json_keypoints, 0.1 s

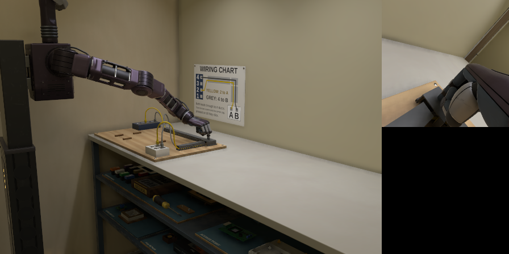R 674 -214 893, 27 -26 -93, 47 -81 36, 0, tips 17 37 68, 15 40 104, 5 37 62, -9 34 56, -19 32 51. Base. Camera -257 -1645 1287, 50 85 -20, 86 -51 0
{"arm": {"points": [641.2, -183.2, 1004.5, 669.0, -205.8, 889.5, 678.3, -222.0, 896.7], "thumb": [17.3, 36.7, 67.5], "index": [14.5, 39.7, 104.4], "middle": [4.9, 36.6, 62.5], "ring": [-8.5, 33.8, 55.7], "little": [-18.9, 32.1, 50.5]}, "base": [0.0, 0.0, 0.000]}

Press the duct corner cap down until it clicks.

{"arm": {"points": [640.9, -183.7, 999.9, 668.1, -205.5, 884.6, 677.5, -221.7, 891.6], "thumb": [17.3, 36.7, 67.6], "index": [14.5, 37.8, 103.3], "middle": [5.3, 36.1, 62.7], "ring": [-8.5, 33.8, 55.6]}, "base": [-0.1, 0.2, 0.000]}
